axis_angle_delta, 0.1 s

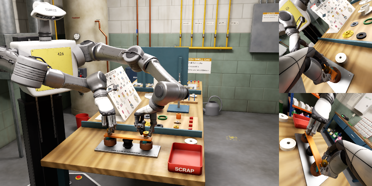R 524 56 876, 0 1 -100, 94 -33 0, 23, tips 15 30 134, 25 69 135, 7 70 135, -11 43 71. L 668 146 876, 0 -1 -100, 99 11 0, 23, tips 15 -31 135, 26 -70 136, 7 -70 136, -11 -44 71. Base. Camera 1366 -557 1324, -70 67 -26, 69 72 -1

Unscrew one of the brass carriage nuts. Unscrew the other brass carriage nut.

right position: 0.0 0.1 -0.1; rotation: -0.72 0.05 0.69 0.7; gripper: 1.7; thumb: 0.0 0.7 -0.1; index: 0.0 -0.2 0.0; middle: 0.0 -0.3 0.0; ring: 0.0 0.0 -0.1
left position: 0.0 -0.1 0.0; rotation: 0.42 0.08 0.90 1.1; gripper: 0.6; thumb: 0.1 -1.1 -0.3; index: -0.1 0.5 -0.1; middle: 0.0 0.4 -0.2; ring: 0.0 0.0 -0.2
base: 0.0 0.0 0.0
